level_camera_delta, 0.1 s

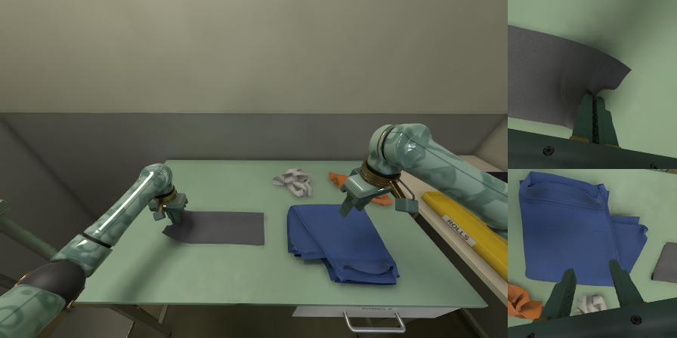R 266 368 296, -3 100 8, -94 0 -34, 44. L -290 536 380, -2 100 -1, -100 -1 1, 3. Base. Head 0 38. Camera 1389, 0 62 79, 100 0 0

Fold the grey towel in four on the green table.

R500500500 L503495500501500501501 B500500500
